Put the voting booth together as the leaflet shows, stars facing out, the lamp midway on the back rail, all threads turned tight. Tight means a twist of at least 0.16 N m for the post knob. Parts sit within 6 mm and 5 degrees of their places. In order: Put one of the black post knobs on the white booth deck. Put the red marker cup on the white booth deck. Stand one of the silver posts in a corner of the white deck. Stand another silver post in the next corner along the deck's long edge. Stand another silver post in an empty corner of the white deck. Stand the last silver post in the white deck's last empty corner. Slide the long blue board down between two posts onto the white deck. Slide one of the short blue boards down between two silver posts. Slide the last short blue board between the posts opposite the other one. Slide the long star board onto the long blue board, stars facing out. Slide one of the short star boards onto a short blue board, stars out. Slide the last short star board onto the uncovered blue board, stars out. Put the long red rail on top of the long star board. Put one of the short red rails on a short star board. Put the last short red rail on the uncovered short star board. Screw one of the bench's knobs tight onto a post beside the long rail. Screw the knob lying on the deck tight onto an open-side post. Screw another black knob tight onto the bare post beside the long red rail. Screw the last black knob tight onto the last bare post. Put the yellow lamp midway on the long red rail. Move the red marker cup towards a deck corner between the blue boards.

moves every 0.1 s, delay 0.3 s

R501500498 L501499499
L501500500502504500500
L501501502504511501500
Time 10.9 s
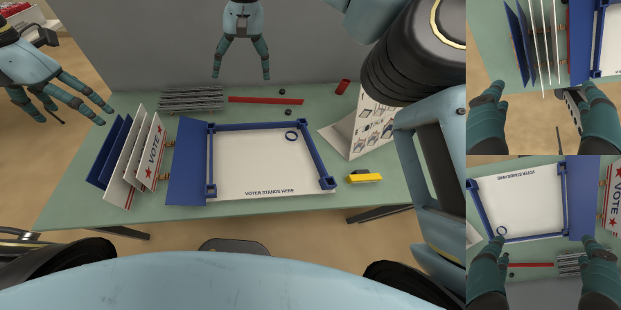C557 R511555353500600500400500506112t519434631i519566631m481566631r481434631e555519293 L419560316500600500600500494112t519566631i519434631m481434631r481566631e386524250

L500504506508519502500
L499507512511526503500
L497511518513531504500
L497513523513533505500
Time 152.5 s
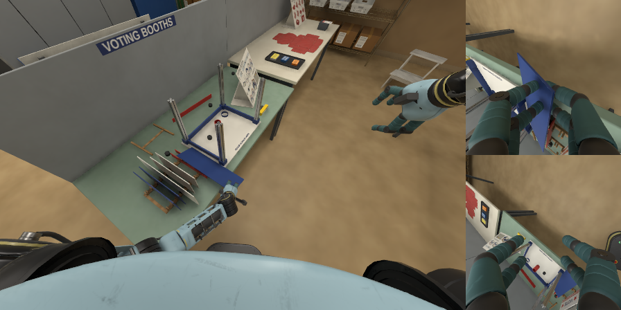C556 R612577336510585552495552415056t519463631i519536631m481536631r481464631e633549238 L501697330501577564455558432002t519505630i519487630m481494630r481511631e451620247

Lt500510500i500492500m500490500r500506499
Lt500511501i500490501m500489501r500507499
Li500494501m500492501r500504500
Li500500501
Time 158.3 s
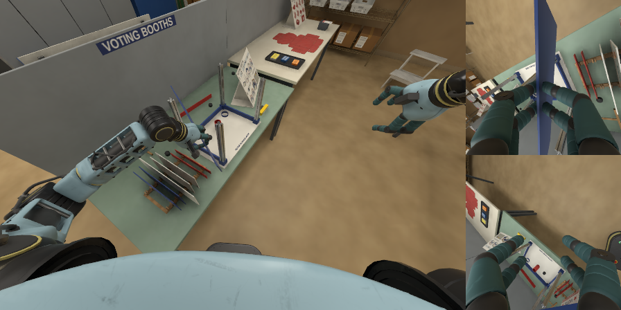C556 R612577335510585552495552415056t519463631i519536631m481536631r481464631e634549238 L475615345529585545417546468000t519504626i519491631m481491631r481504627e401591274

L494450504506535520500t500487494i500540465m500540465
L498456504505535520500
L502462504504535519500
L506468503503535519500e515473525
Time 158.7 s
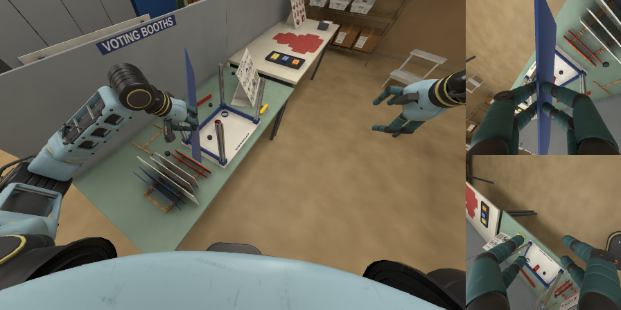C556 R612577335510585552495552415056t519463631i519536631m481536631r481464631e634549238 L469594346526587542404527505000t519504626i519491631m481491631r481504627e400580282

L511474502501535518500e515469524
L515479502500535517500e515465522
L520485502499535516500e517464521
L523490501498536515500e522466521
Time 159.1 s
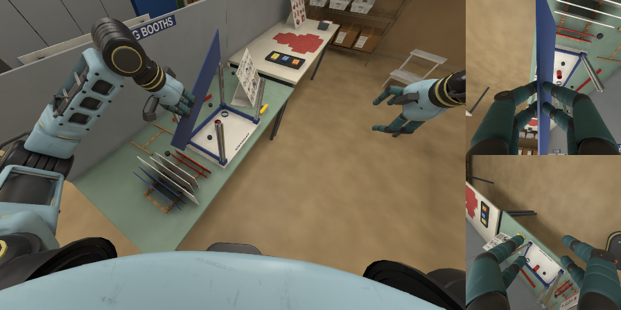C557 R612577335510585552495552415056t519463631i519536631m481536631r481464631e634549238 L469582347523590537408507538000t519504627i519491631m481491631r481504628e404572290

L527496500496536514500t500487494i500540464m500540464r500473482e525468520
L530500500494536513500e528470519
L533505499493536512500e532473519
Re500500501 L534509499492536510500e537480518
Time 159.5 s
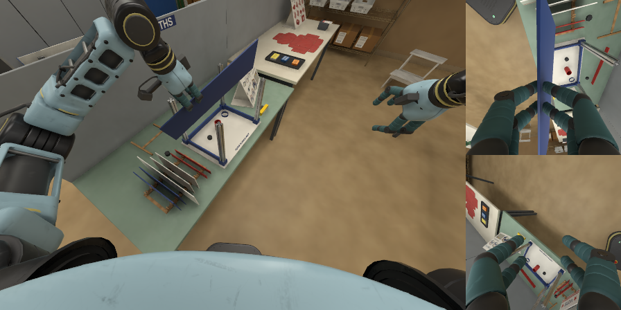C557 R612577335510585552495552415056t519463631i519536631m481536631r481464631e634549238 L475576348517595527434491574000t519504627i519491631m481491631r481504628e409561297

L532512498491534508500e535483514
L527513498492531506500e534487513
L519511498494525504500e526491509
L512509498496519503500
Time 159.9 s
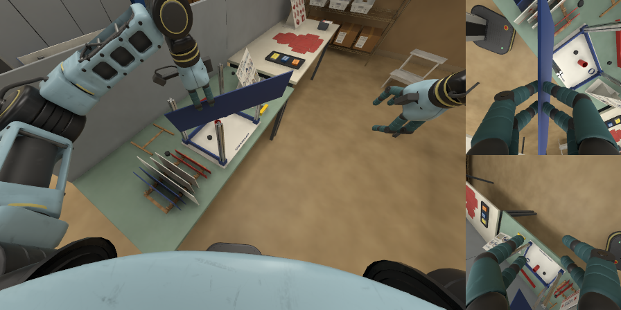C557 R612577335510585552495552415056t519463631i519536631m481536631r481464631e634549238 L485577348511599513470491595000t519504627i519492631m481491631r481504628e419552303

L505506498497512501500
R498499498 L501502498499506500500t500487494i500540463m500541463r500473483
L499500499
hold
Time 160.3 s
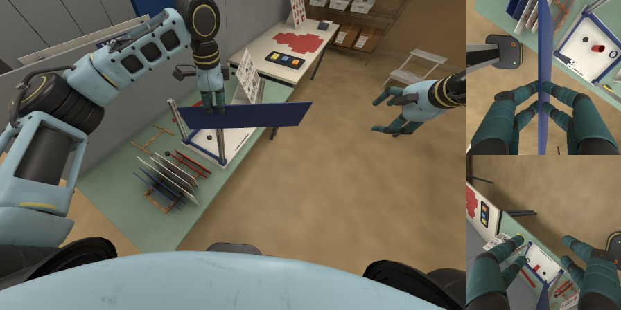C557 R612577335510585552495552415056t519463631i519536631m481536631r481464631e633549237 L493582348506600502501498600000t519505627i519492631m481491631r481504628e428549306

hold
hold
hold
L498499498
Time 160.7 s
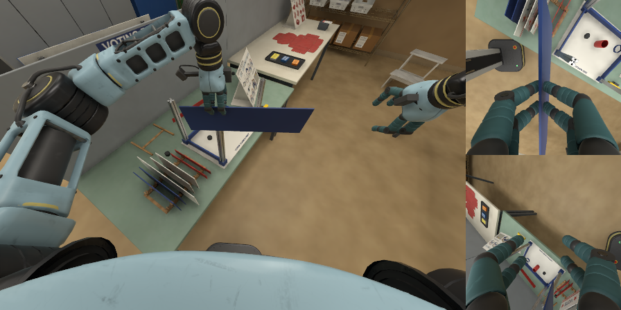C557 R612577335510585552495552415056t519463631i519536631m481536631r481464631e634549237 L494583348505600500506500600000t519505627i519492630m481492631r481505628e429549307

L498499497
hold
hold
hold
hold
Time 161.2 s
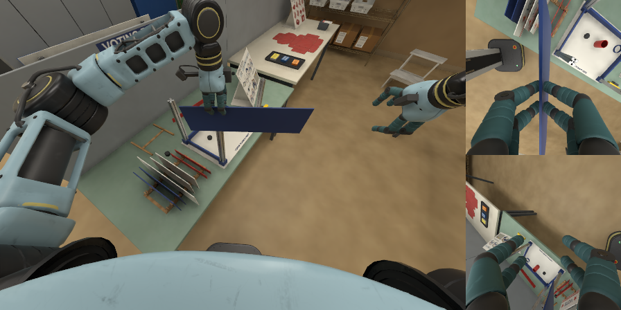C557 R612577335510585552495552415056t519463631i519536631m481536631r481464631e634549237 L494583348505600500506499600000t519505628i519492630m481492631r481505628e429549307

B501499501
Lt500487495i500540462m500540462 B504496505
B508492510
B513487515
B517483520
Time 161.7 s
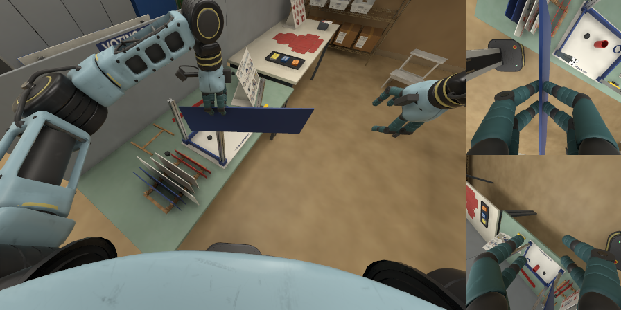C557 R612577335510585552495552415056t519463631i519536631m481536631r481464631e634549238 L494583347505600500506499600000t519505628i519492630m481492631r481505628e429549307

B522478525
B526474530
B530470535
Lt500485492i500538463m500539463 B534467539
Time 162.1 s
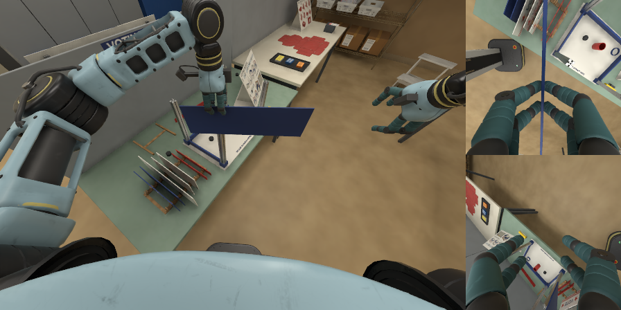C556 R612577336511585552495553415056t519463631i519536631m481536631r481464631e635549241 L494583348506600500506499600000t519506629i519493630m481492630r481506629e430549308

B538464543
B541461547
B544458550
B547456553
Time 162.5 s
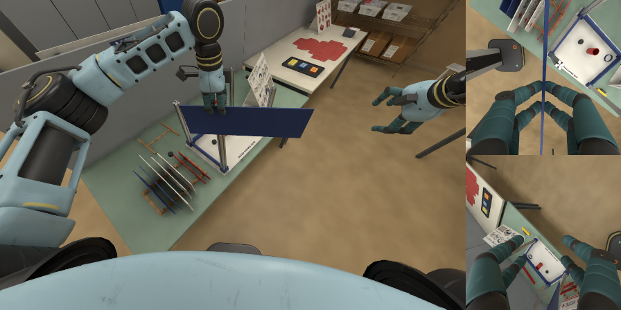C556 R612577336510585552495553415056t519463631i519536631m481536631r481464631e634549238 L494583348506600500506499600000t519507629i519493630m481492630r481506629e429549307

B550454556
B552452559
B554450560
B555449562
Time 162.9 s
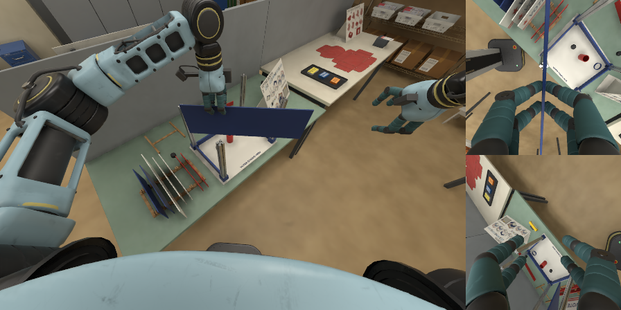C556 R612577336510585552495552415056t519463631i519536631m481536631r481464631e634549238 L494583348505600500506499600000t519507628i519494629m481493630r481506629e429549307

B556449563
B556448564
B557448563
B556448563
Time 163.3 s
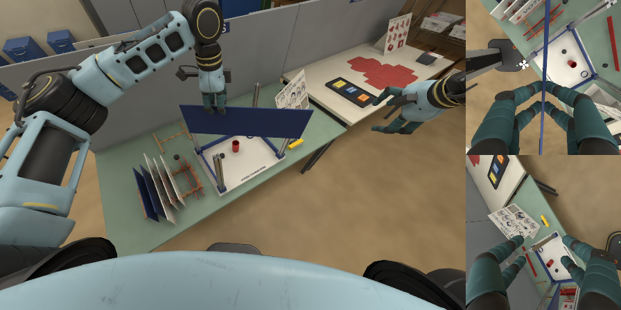C556 R612577335510585552495552415056t519463631i519536631m481536631r481464631e633549238 L494583348505600500506499600000t519507628i519494629m481493630r481506629e429549307

B556449562
B554449562
B553451560
B551452558
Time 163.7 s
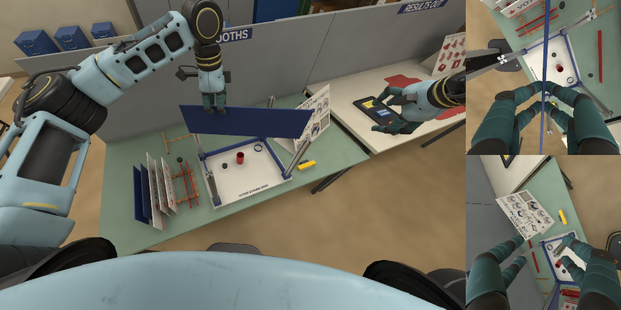C556 R611577335510585552495552415056t519463631i519536631m481536631r481464631e633549238 L493583348505600500506499600000t519507628i519494629m481493630r481506629e428549307

B549454555
B546457552
B543460549
B540462545
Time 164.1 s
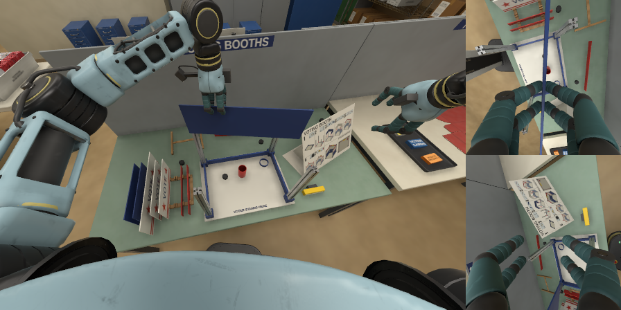C557 R611577335510585552495552415056t519463631i519536631m481536631r481464631e635549243 L493583347505600500506499600000t519507628i519494629m481493630r481506629e429549307

B536465542
B533468537
B529472533
Lt500485494m500539462r500472483 B524476528
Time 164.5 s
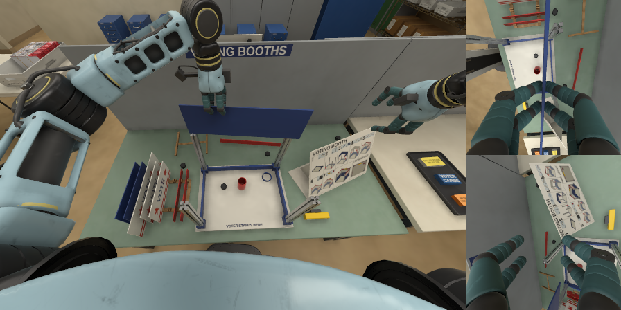C557 R611577335510585552495552415056t519463631i519536631m481536631r481464631e633549237 L493583347505600500506499600000t519507628i519494629m481493630r481506629e428549306

B520481524
B516484518
B511489513
Lt500483492i500536465m500539463r500470481 B506493508
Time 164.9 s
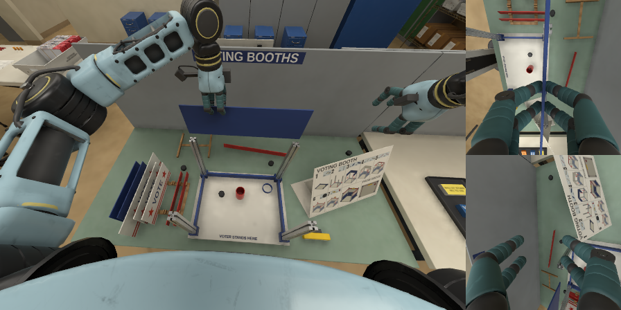C557 R611578335510585552495552415056t519463631i519536631m481536631r481464631e633549237 L493583347505600500506499600000t519507629i519494629m481493630r481506629e427549306

hold
hold
Lt500482491i500535467m500538465r500469480
hold
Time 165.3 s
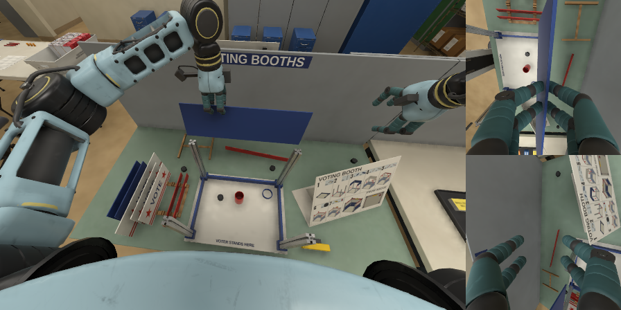C557 R611577335510585552495552415056t519463631i519536631m481536631r481464631e633549236 L493583347505600500506499600000t518509630i519495628m481494629r481507630e428549306

hold
L505507499500501500500
L509514497500503500500
L511518495499504500500
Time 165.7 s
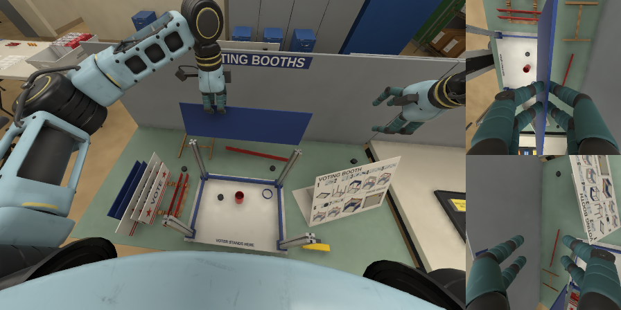C556 R612577335510585552495553415056t519463631i519536631m481536631r481464631e634549238 L494583347506600500506499600000t518509630i519495628m481494629r481507630e429549307

L510517495
L507511497500502499500
L503506498
Lt500481490i500535468r500468479
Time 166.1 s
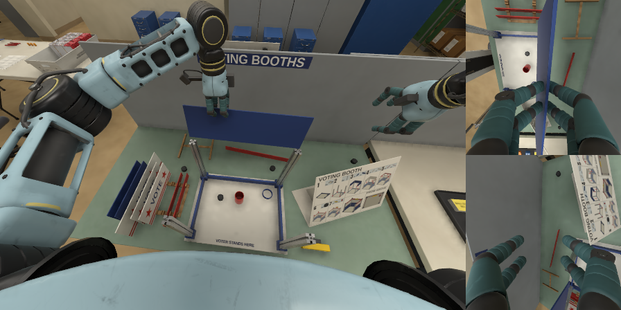C557 R612577335510585552495552415056t519463631i519536631m481536631r481464631e633549237 L496586347505600500509500600000t518509630i519495628m481494629r481507630e430551307

hold
hold
L496507497509497495500
L493514496516495490500
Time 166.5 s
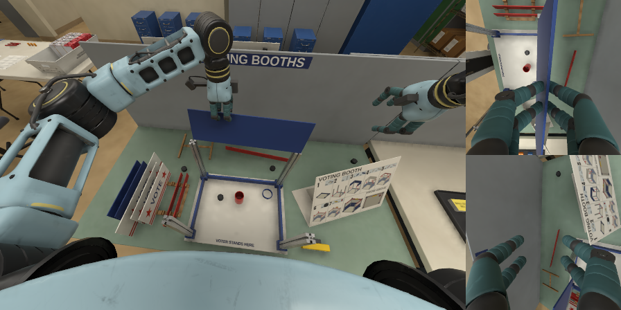C557 R612577335510585552495552415056t519463631i519536631m481536631r481464631e633549237 L498589346505600500510500599000t518509630i519495628m481494629r481507630e431552307

L492519495516495490500
L492517495510497493500
L494512497i500534469r500468478
L495506499
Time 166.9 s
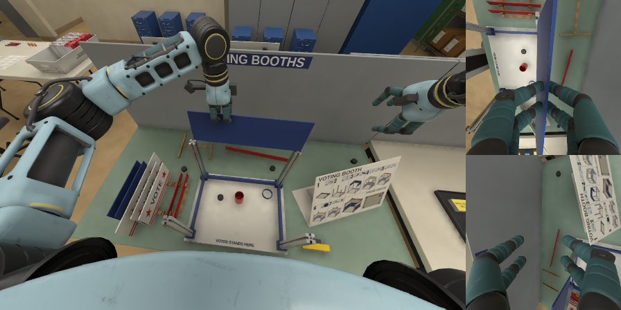C557 R612577335510585552495552415056t519463631i519536631m481536631r481464631e633549237 L497591346509599507508492599000t518509630i519495628m481494629r481507630e427554306

L496502499
L496500498
L496499496500499499500
L496499496
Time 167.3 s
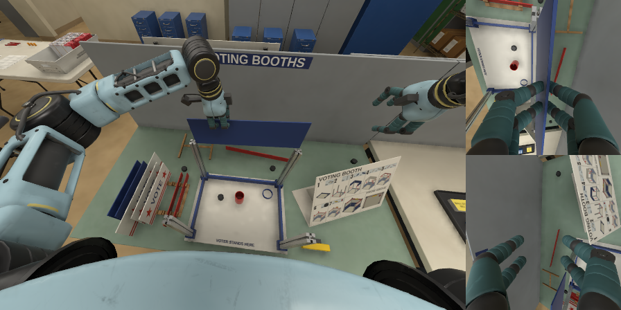C556 R612577335510585552495552415056t519463631i519536631m481536631r481464631e634549238 L496596346514598516504483598000t518509630i519495628m481494629r481507630e421558304

L496499496
L497499496500499500500
L497499497
L497499498i500534471m500537466
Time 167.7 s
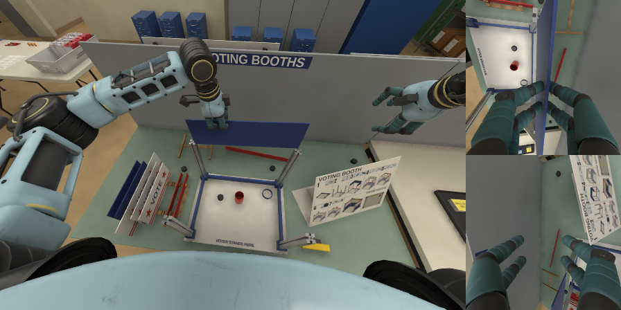C557 R612577335510585552495552415056t519463631i519536631m481536631r481464631e634549237 L495596345514598516504483598000t518509630i519495628m481494629r481507630e419558303

L496499500
L496499501
L495500501500501500500
L496501501500501501500
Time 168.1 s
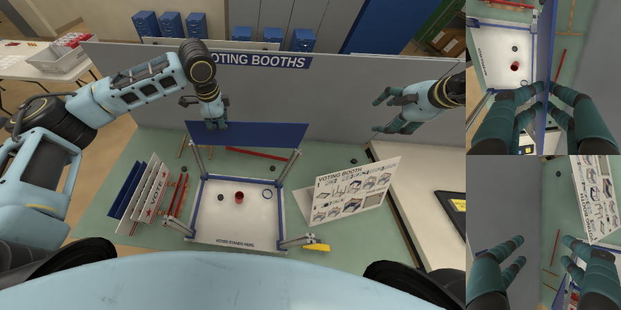C557 R612577335510585552495552415056t519463631i519536631m481536631r481464631e634549237 L494596345514598516503483599000t518509630i519495628m481494629r481507630e419558303

L498502500500500502500
L500503499501500503500
L502504498501500504500
L503504498
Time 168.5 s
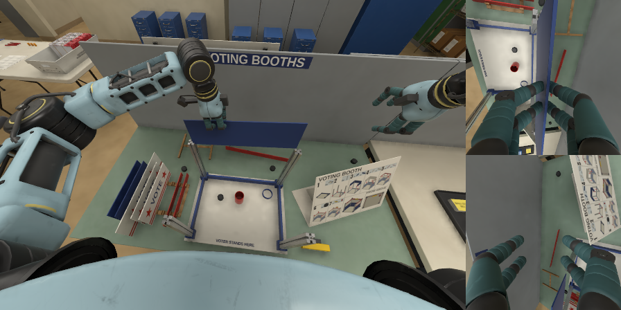C557 R612577335510585552495552415056t519463631i519536631m481536631r481464631e634549237 L493597345513598516504483599000t518509630i519495628m481494629r481507630e419558303

L504503498500500502500
L504501498
L503500498t500480489i500533472r500467477
L502499497
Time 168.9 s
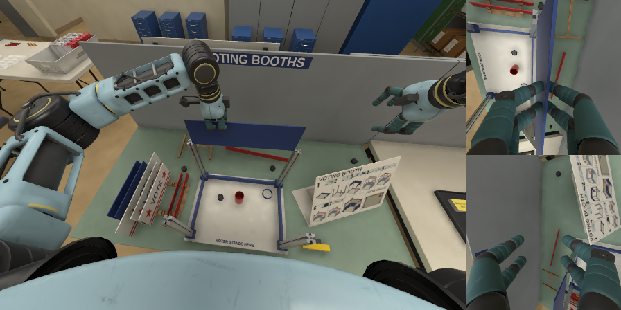C557 R612577335510585552495552415056t519463631i519536631m481536631r481464631e634549237 L494598346509598517505483598000t518509630i519495628m481494629r481507630e420558304

L501499497500501500500
hold
L500499497
L500499497500501499500
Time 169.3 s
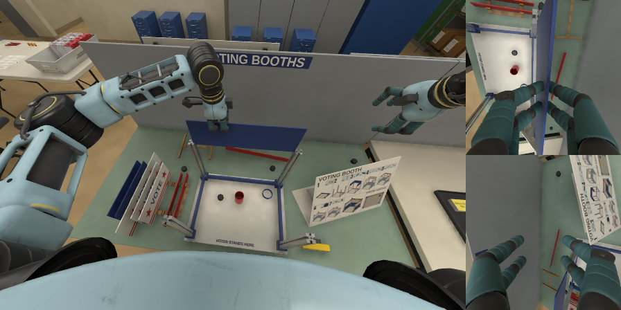C557 R612577335510585552495552415056t519463631i519536631m481536631r481464631e634549237 L495599345508598517505483598000t518508630i519495628m481494629r481507630e422558304

L500499498
L500499498
L500500499
L501502499500499500500
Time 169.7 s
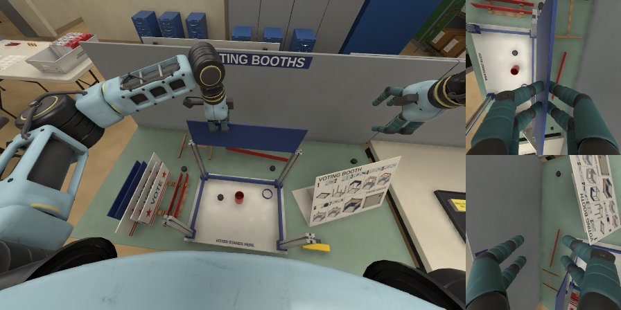C557 R612577335510585552495552415056t519463631i519536631m481536631r481464631e634549237 L496599345508598516506483598000t518508630i519495628m481494629r481507630e422558304

L500503500
L499504499
L499503499
hold
